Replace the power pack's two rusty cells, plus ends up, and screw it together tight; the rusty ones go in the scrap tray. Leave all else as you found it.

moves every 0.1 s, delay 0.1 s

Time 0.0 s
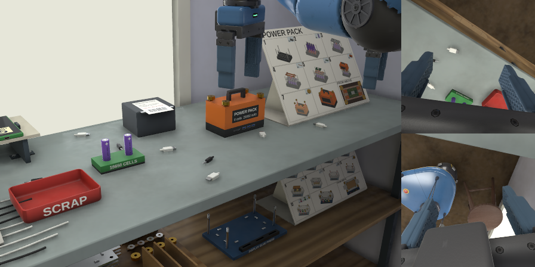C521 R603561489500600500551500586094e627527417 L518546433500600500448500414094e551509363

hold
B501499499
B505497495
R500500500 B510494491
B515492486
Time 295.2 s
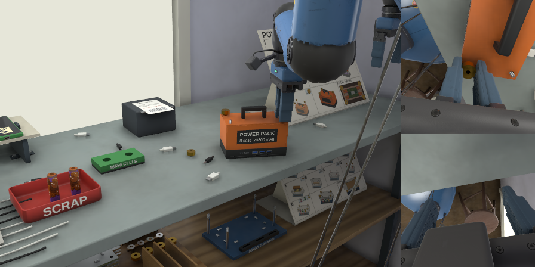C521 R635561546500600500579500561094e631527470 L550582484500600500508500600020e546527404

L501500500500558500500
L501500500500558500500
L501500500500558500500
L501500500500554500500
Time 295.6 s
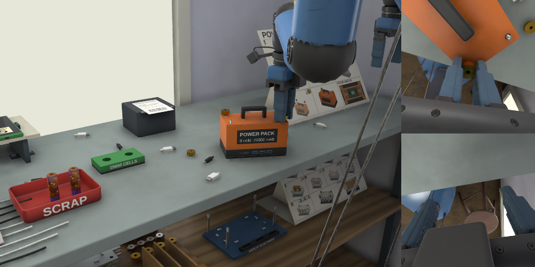C521 R635561546500600500579500561094e631527470 L550582484500600500583500556020e546527404

L500500500500534500500
hold
hold
hold
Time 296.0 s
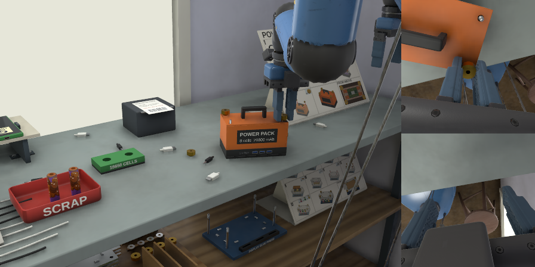C521 R635561546500600500579500561094e631527470 L550582484500600500598500518020e546527404

L501500500500500500510
hold
hold
hold
L500499500500487500500
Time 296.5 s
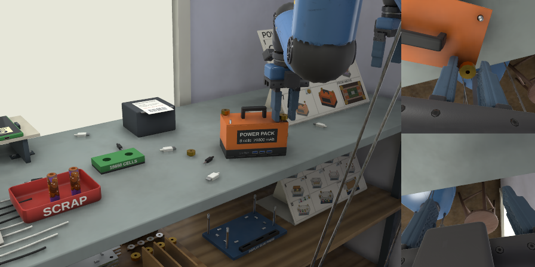C521 R635561546500600500579500561094e631527470 L550582484500600500598500518030e546527404

L499499499500463500500
L499500499500447500500
L500500500500442500500
L500500500500442500500
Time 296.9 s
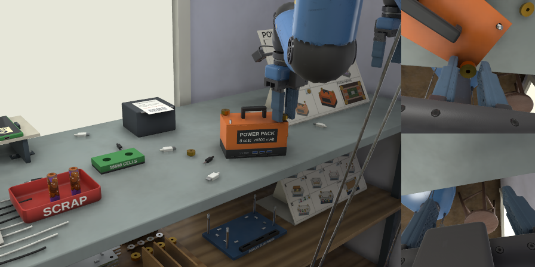C521 R635561546500600500579500561094e631527470 L550582484500600500571500570030e546527404

L500500500500442500500
L500500500499442500500
L500500500499442500500
L500499500500442501500
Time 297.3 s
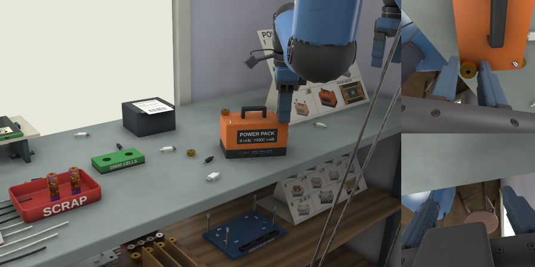C521 R635561546500600500579500561094e631527470 L550582484500600500490500599030e546527405

L500500500500442501500
L500500499500441500500
L500500499500442500500
L500500500500442500500
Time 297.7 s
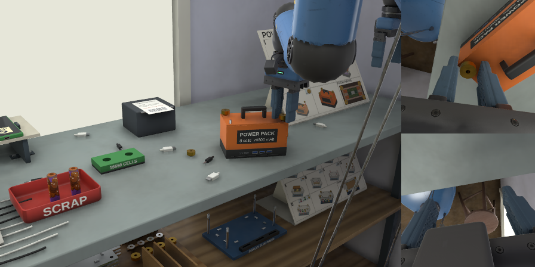C521 R635561546500600500579500561094e631527470 L550582484500600500416500554030e546527404

L500499500500442500500
L500499500500442500500
L500500500500442500500
L500500500500442500500
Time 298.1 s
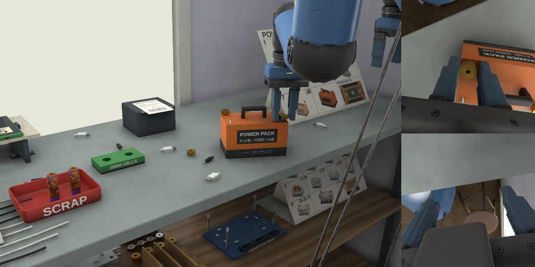C521 R635561546500600500579500561094e631527470 L550582484500600500405500468030e546527405

L500500500500442500500
L500500500500442500500
L500500500500442500500
L500499500500442501500
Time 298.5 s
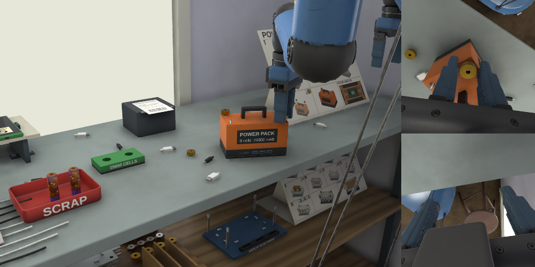C521 R635561546500600500579500561094e631527470 L550582484500600500466500406030e546527405

L500499500500441501500
L501500500500441500500
L500500499500442500500
L500500500500442500500
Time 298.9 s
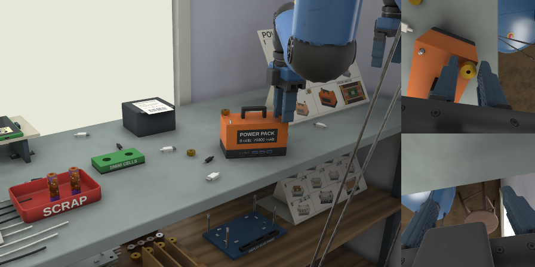C521 R635561546500600500579500561094e631527470 L550582484500600500552500415030e546527405

L500500500500442500500
L500500500500455500500
L500500499500479500500
hold
